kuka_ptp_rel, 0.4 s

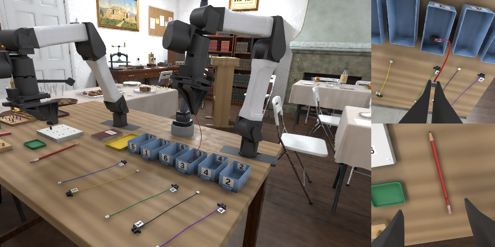R joints -1 25 74 81 87 3, 398 -296 917, -1 4 -100, 6 100 4, 75. L joints 35 -9 97 79 96 26, 254 163 985, 24 -4 -97, 15 99 -1, 7. Camera 839 416 1153, -86 -41 -31, -44 89 4

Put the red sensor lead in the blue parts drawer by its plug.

L: PTP_REL {A1 5.20, A2 -8.27, A3 12.52, A4 -3.28, A5 1.12, A6 4.99}
L: GRIP(0.0)
